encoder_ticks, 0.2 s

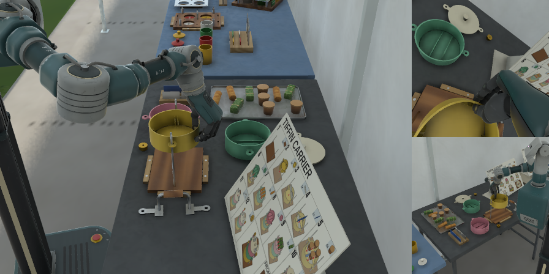R joints 80 66 -93 109 64 -77 75, 488 -279 147, -31 13 -94, 82 -46 -34, 0, tips 15 38 124, 21 51 125, 4 52 125, -12 46 121, -27 49 109. Torso joints 773. Base. Camera 259 -1294 867, 19 79 -58, 97 -25 -1
2957,2804,994,3292,2780,1170,2904,0,15,38,124,21,51,125,4,52,125,-12,46,121,-27,49,109,773,0,0,2048

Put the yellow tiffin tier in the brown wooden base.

2929,2794,970,3276,2751,1212,2920,0,16,50,120,20,41,121,4,50,124,-12,46,121,-27,49,109,772,0,0,2048
